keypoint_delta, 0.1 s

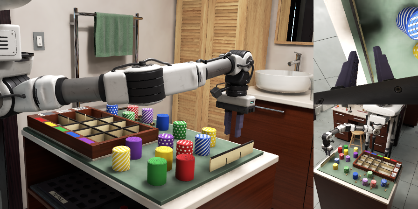R 250 295 967, -1 100 0, -70 0 71, 26. Base. Camera 405, 1 22 98, 100 -3 0

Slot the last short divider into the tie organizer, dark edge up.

R506522498502500501502500501 B500500500
